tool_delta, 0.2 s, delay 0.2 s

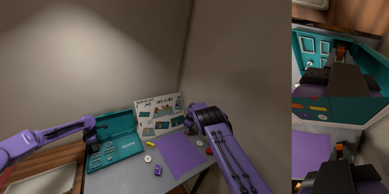R 330 598 547, 1 100 0, 78 0 63, 19. L -331 592 412, 0 100 0, -40 0 92, 29. Base. Camera 1426, 0 47 88, 100 0 0

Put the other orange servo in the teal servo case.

R499478427500500494481 L500489439500500512500 B500500500
